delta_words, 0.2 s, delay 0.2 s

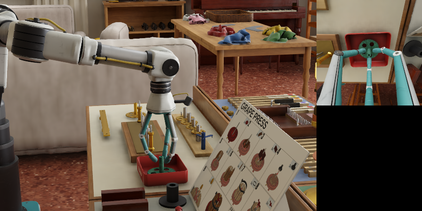R 2 557 1471, 0 100 0, -36 0 -93, 26, tips 0 -19 199, 17 10 200, -17 10 199. Camera 616, 0 26 97, 100 2 0

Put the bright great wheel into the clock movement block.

R up 43 away 2 open 1t500500500i499500500m499500500
